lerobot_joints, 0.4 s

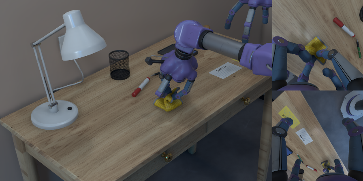R joints 48 -6 68 108 157 13, 709 -204 211, 0 0 -100, -19 98 0, 195, tips 0 -110 179, 109 0 179, 0 109 179, -109 0 179. L joints 53 -9 34 151 82 -12, 832 142 61, 31 -3 -95, 95 9 31, 4, tips 0 7 177, 34 0 132, 1 -16 181, -34 0 132. Camera -47 1212 917, 60 -61 -52, -73 -68 -5
{"right_j1.pos": 47.9, "right_j2.pos": -5.7, "right_j3.pos": 68.2, "right_j4.pos": 107.8, "right_j5.pos": 157.1, "right_j6.pos": 13.4, "right_grip.pos": 100, "right_thumb_x.pos": 0.0, "right_thumb_y.pos": -109.6, "right_thumb_z.pos": 178.9, "right_index_x.pos": 109.4, "right_index_y.pos": 0.0, "right_index_z.pos": 179.0, "right_middle_x.pos": 0.0, "right_middle_y.pos": 109.4, "right_middle_z.pos": 179.0, "right_ring_x.pos": -109.4, "right_ring_y.pos": 0.0, "right_ring_z.pos": 179.0, "left_j1.pos": 53.4, "left_j2.pos": -8.7, "left_j3.pos": 34.0, "left_j4.pos": 150.5, "left_j5.pos": 82.2, "left_j6.pos": -11.6, "left_grip.pos": 2, "left_thumb_x.pos": 0.0, "left_thumb_y.pos": 7.4, "left_thumb_z.pos": 177.1, "left_index_x.pos": 34.1, "left_index_y.pos": -0.3, "left_index_z.pos": 132.1, "left_middle_x.pos": 1.2, "left_middle_y.pos": -15.7, "left_middle_z.pos": 180.6, "left_ring_x.pos": -34.3, "left_ring_y.pos": 0.0, "left_ring_z.pos": 132.1}

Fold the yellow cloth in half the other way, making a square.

{"right_j1.pos": 47.9, "right_j2.pos": -5.7, "right_j3.pos": 68.2, "right_j4.pos": 107.8, "right_j5.pos": 157.1, "right_j6.pos": 13.4, "right_grip.pos": 100, "right_thumb_x.pos": 0.0, "right_thumb_y.pos": -109.6, "right_thumb_z.pos": 178.9, "right_index_x.pos": 109.3, "right_index_y.pos": 0.0, "right_index_z.pos": 179.0, "right_middle_x.pos": 0.0, "right_middle_y.pos": 109.3, "right_middle_z.pos": 179.0, "right_ring_x.pos": -109.4, "right_ring_y.pos": 0.0, "right_ring_z.pos": 179.0, "left_j1.pos": 53.6, "left_j2.pos": -8.6, "left_j3.pos": 33.9, "left_j4.pos": 150.5, "left_j5.pos": 82.3, "left_j6.pos": -11.6, "left_grip.pos": 4, "left_thumb_x.pos": 0.0, "left_thumb_y.pos": 18.4, "left_thumb_z.pos": 180.1, "left_index_x.pos": 34.2, "left_index_y.pos": -0.3, "left_index_z.pos": 132.0, "left_middle_x.pos": 0.2, "left_middle_y.pos": -21.7, "left_middle_z.pos": 181.6, "left_ring_x.pos": -34.2, "left_ring_y.pos": 0.0, "left_ring_z.pos": 132.5}
